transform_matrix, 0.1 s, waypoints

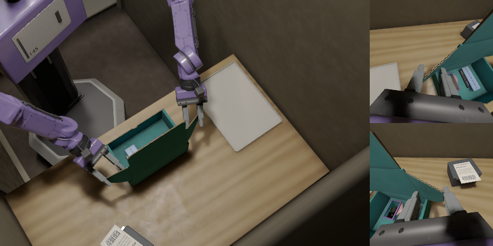R 549 -180 177, 83 5 -56, 6 -100 0, 53. L 634 114 174, 55 -49 -67, -67 -74 0, 35. Base. Camera 889 -327 1527, -19 29 -94, 78 63 4
right matrix: 0.559 0.063 0.827 0.549 0.035 -0.998 0.052 -0.180 0.828 0.000 -0.560 0.177; gripper: 0.053
left matrix: 0.500 -0.668 0.551 0.634 -0.450 -0.744 -0.494 0.114 0.740 -0.001 -0.672 0.174; gripper: 0.035
base: 0.000 0.000 0.000

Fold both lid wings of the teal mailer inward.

right matrix: 0.544 -0.241 0.804 0.536 -0.134 -0.971 -0.200 -0.140 0.828 0.001 -0.560 0.177; gripper: 0.045
left matrix: 0.632 -0.344 0.694 0.603 -0.231 -0.939 -0.254 0.088 0.740 0.000 -0.673 0.174; gripper: 0.027
base: 0.000 0.000 0.001
